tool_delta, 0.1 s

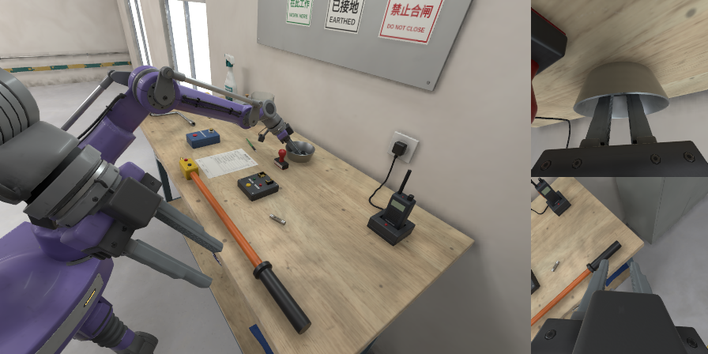R -58 258 186, 64 77 9, -19 27 -94, 32. L 165 515 914, 64 76 5, -8 0 100, 18. Camera 536, 3 58 82, 100 -5 0

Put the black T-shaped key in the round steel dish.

R500500500 L497500491
